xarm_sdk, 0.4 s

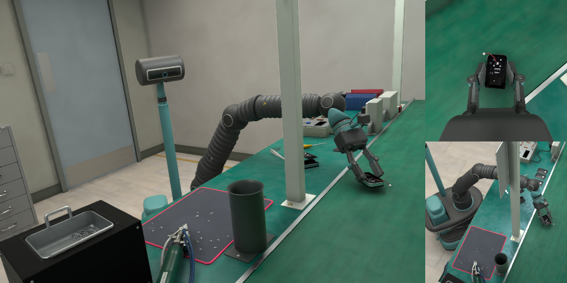R 425 -664 790, 3 -71 -71, -100 -5 0, 43. Camera -116 -1388 1156, 17 95 -27, 97 -20 -11
arm.set_servo_cartesian([425.0, -664.5, 789.9, 179.8, -45.1, -87.0])
arm.set_gripper_position(382)

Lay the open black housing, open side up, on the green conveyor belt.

arm.set_servo_cartesian([429.5, -668.7, 773.6, 179.9, -45.2, -87.1])
arm.set_gripper_position(319)
